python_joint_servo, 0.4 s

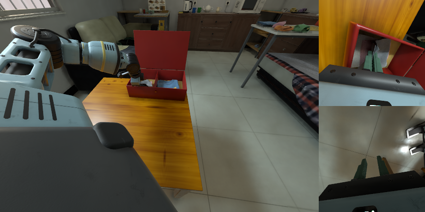R joints 81 63 -63 127 61 -83 -15, 423 -272 486, 2 6 -100, -96 26 0, 30. L joints 0 105 22 93 74 -57 -18, 550 625 603, 26 33 -91, 59 69 42, 3. Torso joints 131. Base. Head 50 45. Camera 259 62 1016, 46 54 -71, 77 -64 0
right.servo_j([1.407, 1.093, -1.091, 2.218, 1.056, -1.450, -0.265])
right.gripper.move(0.030)
left.servo_j([-0.008, 1.829, 0.377, 1.621, 1.294, -0.990, -0.322])
left.gripper.move(0.003)
torso.move(0.131)
base.move(0.000, 0.000, 0.000)
head.move(0.871, 0.784)

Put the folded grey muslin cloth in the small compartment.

left.servo_j([-0.006, 1.828, 0.376, 1.621, 1.292, -0.991, -0.323])
left.gripper.move(0.018)
